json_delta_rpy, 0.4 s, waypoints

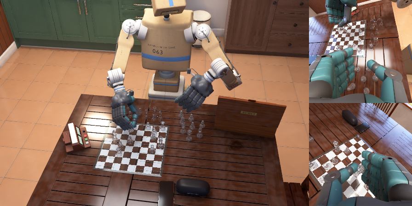R 763 -108 141, 62 37 -69, 68 -70 23, 8, tips 0 -20 180, 43 14 184, 14 14 184, -14 14 184, -43 14 184. L 591 163 181, 24 -64 -73, -97 -10 -23, 39, tips 0 34 180, 43 -31 184, 14 -31 184, -14 -31 184, -43 -31 184. Camera 1947 221 1353, -74 -12 -66, -14 99 -2

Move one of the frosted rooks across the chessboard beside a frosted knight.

{"right": {"position": {"x": -56.1, "y": 21.2, "z": -32.0}, "rotation": {"roll": 0.3, "pitch": 0.7, "yaw": 11.7}, "grip": 0.00, "thumb": {"thumb_x": 0.0, "thumb_y": 8.0, "thumb_z": -3.0}, "index": {"index_x": 0.0, "index_y": -3.2, "index_z": -1.8}, "middle": {"middle_x": 0.0, "middle_y": -3.2, "middle_z": -1.8}, "ring": {"ring_x": 0.0, "ring_y": -3.2, "ring_z": -1.8}, "little": {"little_x": 0.0, "little_y": -3.2, "little_z": -1.8}}, "left": {"position": {"x": -0.1, "y": 0.1, "z": -0.1}, "rotation": {"roll": 0.1, "pitch": 0.0, "yaw": 0.0}, "thumb": {"thumb_x": 0.0, "thumb_y": 0.4, "thumb_z": 0.8}, "index": {"index_x": 0.0, "index_y": -0.3, "index_z": 0.1}, "middle": {"middle_x": 0.0, "middle_y": -0.3, "middle_z": 0.1}, "ring": {"ring_x": 0.0, "ring_y": -0.3, "ring_z": 0.1}, "little": {"little_x": 0.0, "little_y": -0.3, "little_z": 0.1}}}
